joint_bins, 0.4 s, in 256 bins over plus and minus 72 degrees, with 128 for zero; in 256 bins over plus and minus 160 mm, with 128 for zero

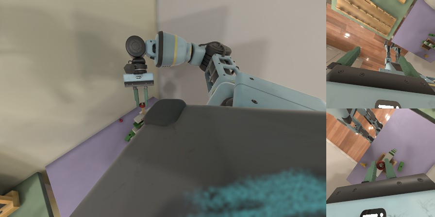R joints 118 78 -90 113 125 -95 95, 347 -332 315, -28 42 -87, 83 56 0, 24. L joints 11 140 36 87 141 -107 26, 372 344 609, 0 0 -100, 0 -100 0, 110. Torso joints 463. Base. Head -63 45. Camera 115 -72 623, 32 -63 -71, -89 -46 0

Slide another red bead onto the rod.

121 129 125 129 123 135 124 28 128 128 128 128 128 128 128 255 128 128 128 128 128 128
